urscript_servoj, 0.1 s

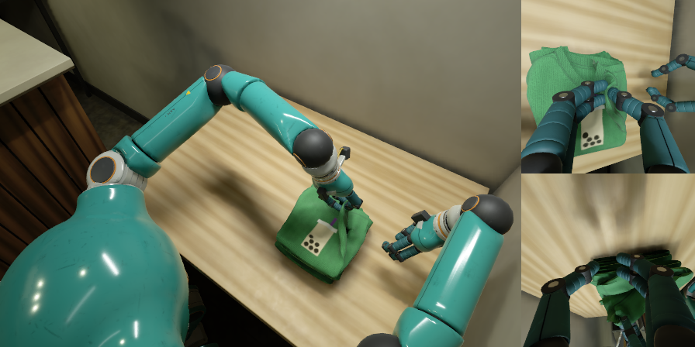R joints 124 51 -67 51 112 -101 -166, 642 -143 896, -15 35 -93, -94 -34 3, 24, tips 0 -21 145, 12 20 147, -12 20 146. L joints 142 47 -80 96 -90 82 20, 567 -26 944, 41 -12 -90, 41 -86 30, 0, tips 0 7 144, 12 -8 146, -12 -9 146. Torso joints 295. Base. Camera 227 -321 1578, 25 57 -78, 91 -42 -2
servoj([2.1581, 0.8917, -1.1632, 0.8925, 1.9467, -1.7561, -2.9038]) # right
rq_move(206) # right
set_thumb([0.000, -0.021, 0.145]) # right
set_index([0.012, 0.020, 0.147]) # right
set_middle([-0.012, 0.020, 0.146]) # right
servoj([2.4769, 0.8152, -1.3923, 1.6740, -1.5788, 1.4385, 0.3553]) # left
rq_move(255) # left
set_thumb([0.000, 0.007, 0.144]) # left
set_index([0.012, -0.008, 0.146]) # left
set_middle([-0.012, -0.009, 0.146]) # left
set_torso([0.295])
set_base([0.000, 0.000, 0.0000])

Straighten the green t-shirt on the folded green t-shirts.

rq_move(205) # right
set_middle([-0.012, 0.019, 0.146]) # right
servoj([2.4737, 0.7970, -1.3929, 1.6350, -1.5661, 1.4459, 0.3306]) # left
set_thumb([0.000, 0.000, 0.141]) # left
set_index([0.012, -0.002, 0.143]) # left
set_middle([-0.012, -0.004, 0.143]) # left
